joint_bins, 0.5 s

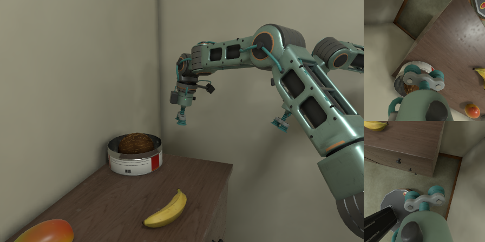R joints 113 14 96 97 71 -17 108, 500 58 946, 13 44 -89, 96 -29 0, 40. L joints 133 -2 -13 62 -6 -67 70, 686 314 947, 6 16 -99, -94 33 0, 40. Torso joints 487. Camera -158 715 1270, 85 -41 -33, -43 -90 0

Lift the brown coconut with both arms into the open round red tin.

done
